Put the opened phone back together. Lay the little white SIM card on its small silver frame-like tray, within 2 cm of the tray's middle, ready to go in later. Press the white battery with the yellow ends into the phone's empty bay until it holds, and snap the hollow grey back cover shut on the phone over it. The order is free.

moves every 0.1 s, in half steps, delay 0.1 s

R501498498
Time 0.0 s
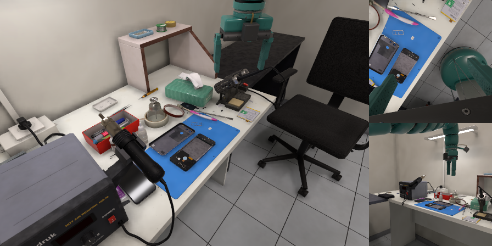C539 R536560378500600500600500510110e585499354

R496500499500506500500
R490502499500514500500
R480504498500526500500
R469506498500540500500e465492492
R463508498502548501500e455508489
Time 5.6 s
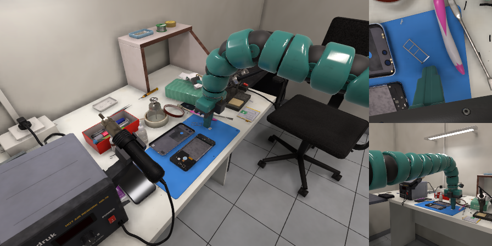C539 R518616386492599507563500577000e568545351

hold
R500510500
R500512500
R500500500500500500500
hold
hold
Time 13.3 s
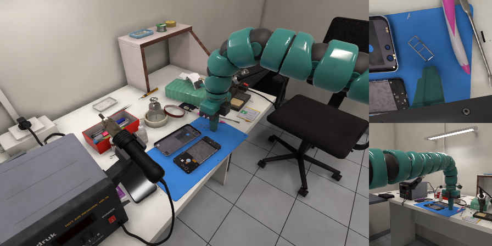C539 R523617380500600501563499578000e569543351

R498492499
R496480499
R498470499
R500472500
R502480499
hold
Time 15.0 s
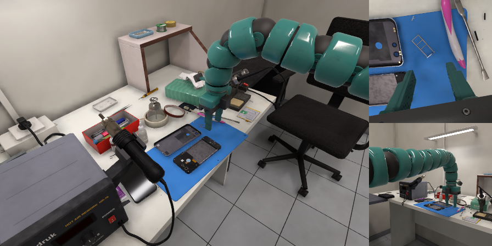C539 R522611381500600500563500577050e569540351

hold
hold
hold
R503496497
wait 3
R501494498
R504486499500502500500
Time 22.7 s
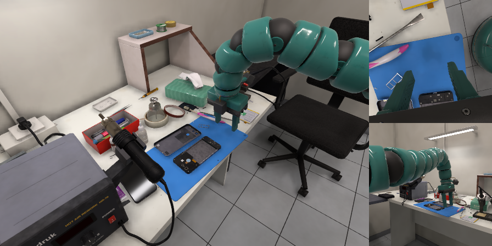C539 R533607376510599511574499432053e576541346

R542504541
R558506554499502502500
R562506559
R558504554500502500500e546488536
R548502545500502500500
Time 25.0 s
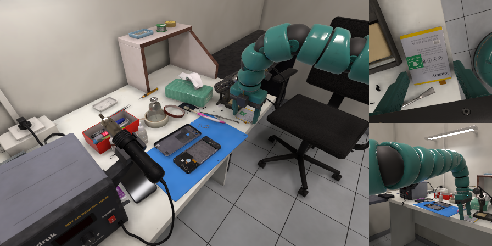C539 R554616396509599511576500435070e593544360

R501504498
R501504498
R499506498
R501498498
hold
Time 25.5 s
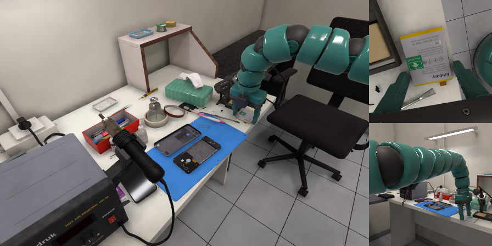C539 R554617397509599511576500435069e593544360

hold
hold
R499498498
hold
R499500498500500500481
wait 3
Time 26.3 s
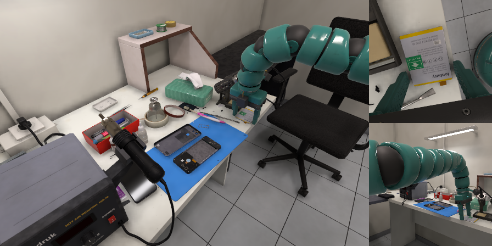C539 R554617397509599510576500434069e593544360

hold
hold
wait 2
R501492498
R501484498
R501480498
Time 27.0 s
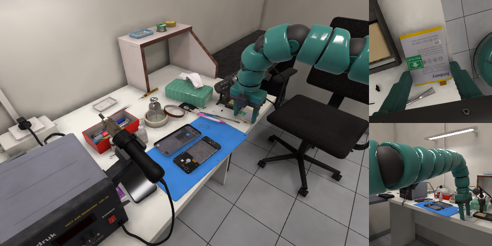C539 R554616397509599510576500435060e593544360

R501482498
R501488498
hold
hold
R497496495
R492490492
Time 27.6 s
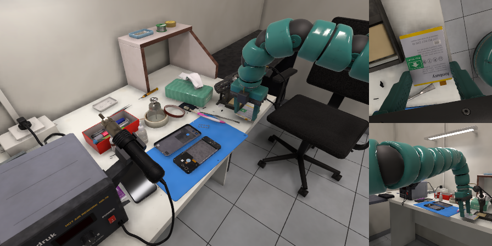C539 R554613396509599510576500435060e594542360

R485486485
R477482477
R464480465
R452480455502502501500
R444484447500504500500
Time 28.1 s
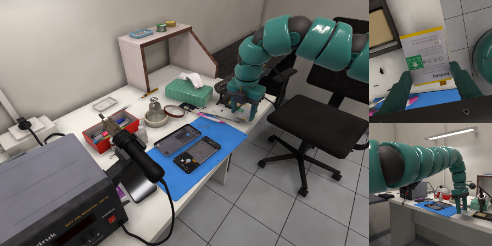C539 R549610392509599510576500434060e590541357

R438488439500504500500
R432492431500504500500
R427496427500506500500
R425500427
R425502427502504501500
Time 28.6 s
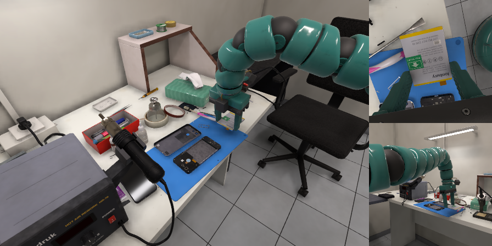C539 R532607375509599510573500431060e576540347

R429502428502504501500
R434502433502504501500
R443504442
R455504454
R467502468
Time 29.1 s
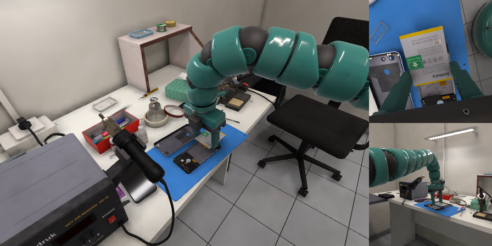C539 R513609358510599510570500429060e558538333

R479502479
R490500491
R497498495
hold
hold
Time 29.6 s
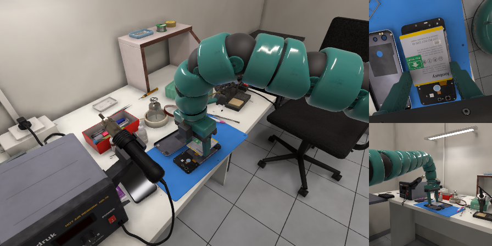C539 R508610353510599510571500429060e553539327

hold
hold
R504498499
hold
hold
R502498499
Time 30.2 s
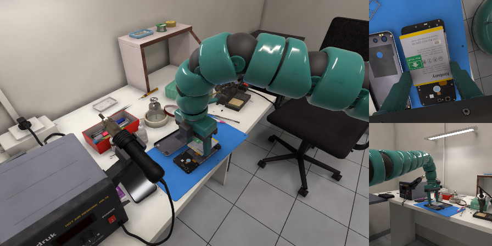C539 R509610353510599510570500429060e554539328

hold
hold
R501504498
R501510498
R501516498500502500500
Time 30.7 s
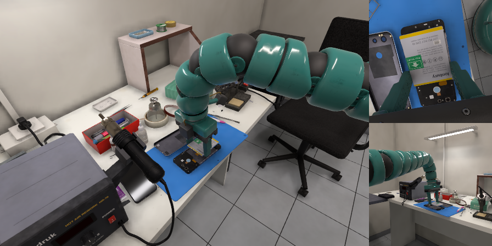C539 R509611353510599510570500429060e554539328

R501518498
R501516496
R501510498
hold
hold
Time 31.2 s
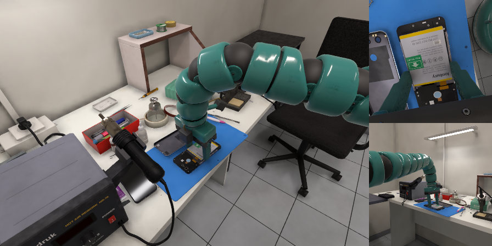C539 R508614353510599510570500428060e553542328

hold
hold
hold
hold
hold
R502498499500500500510
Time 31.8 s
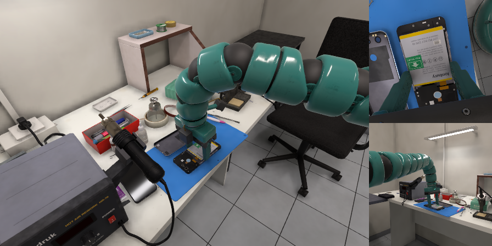C539 R508614353510599510570500428060e553542328

R502498499500500500509
hold
hold
hold
hold
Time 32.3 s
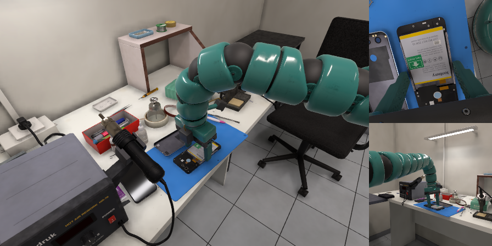C539 R509614353510599510570500428069e553542328

R504498501
R509496505
R520494516501500498500
R530494527
R533496532502500499500
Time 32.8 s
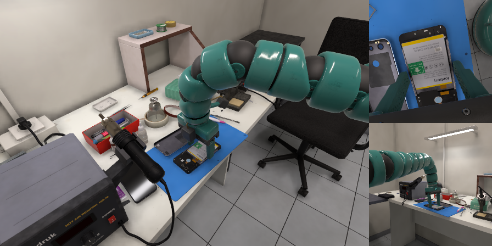C539 R511614356511599510570500429069e555541329

R528500527e519484520
R518502516
R509500505
hold
R502500501
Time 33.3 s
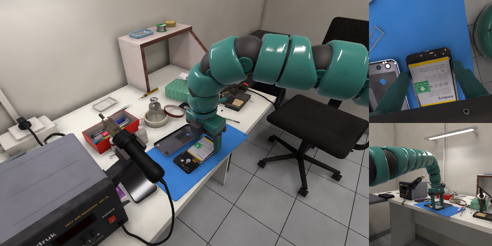C539 R516614361511599511570500429069e559538334

R502500501500500500486
hold
hold
hold
hold
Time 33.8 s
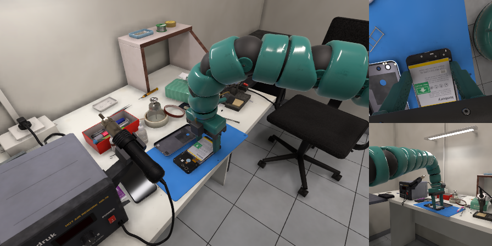C539 R516614361511599511570500429060e559539334

hold
R501498498500500500494
hold
hold
hold
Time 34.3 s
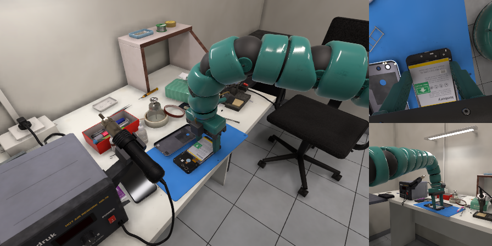C539 R516614361511599511570500429060e559539334

hold
R501498498500498500500
R501496498499498498500
R499496498
R497498495
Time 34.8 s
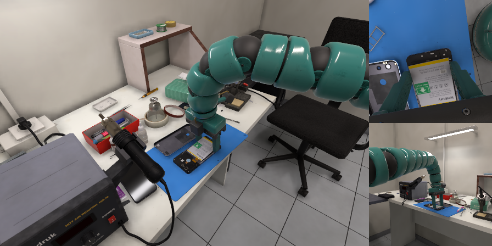C539 R516614361512599510571499429060e559539334

R499498496
R497498495
R496498493
R496500491
R496500491
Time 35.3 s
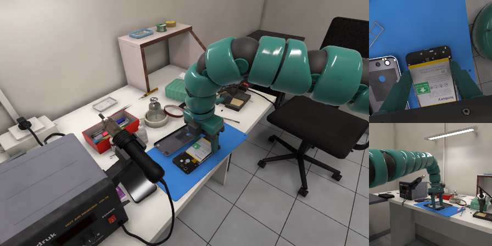C539 R515614360512599510571499429060e557540333

R494500492
R492498492
R494498490500500500510
R497498495500500500509
hold
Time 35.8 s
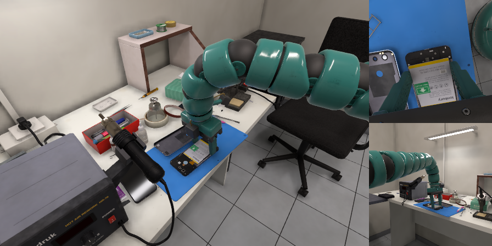C539 R513614358512599510570498429060e556541331

hold
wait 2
R501494498500498500500
R501492498500494500533
R499488498498480499500
R495488496496462499500
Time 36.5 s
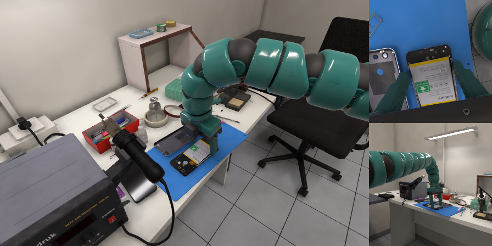C539 R513614358512599510572498431069e556541331

R491488495494440500500
R487492494492422500500
R487496494490408499500
R484500489488400497500
R484500489488398499500
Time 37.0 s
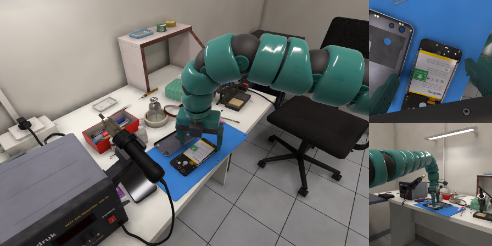C539 R510612357507599510598495483102e557540332

R484500489490400499500
R489500495490412499500
R490500493492426500500
R493500494494448498500
R497500495496468499500
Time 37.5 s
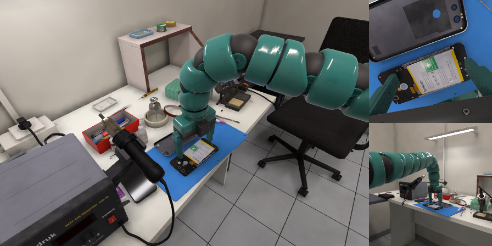C539 R506612355502600504578496563102e556541332

R499498496498484499500
hold
hold
hold
R500504500502500501500
R500508500
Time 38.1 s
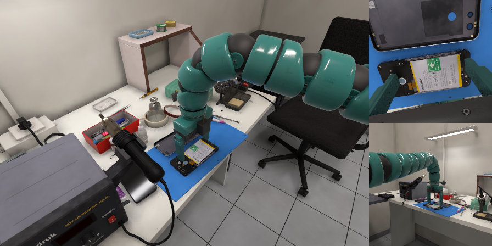C539 R506612355502600502567497574102e554541332

R501512498502500499500
R501514498
R499514496502498499500
R501516498503500497500
R501518498
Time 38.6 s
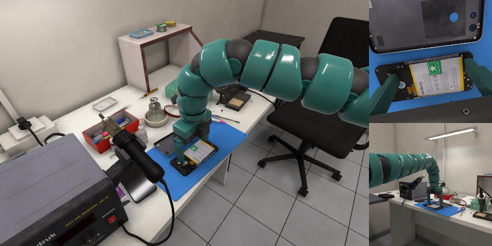C539 R505614355503600503567496574102e553543331

R501520498
R502520499
hold
hold
R502520499505500495496e490502485
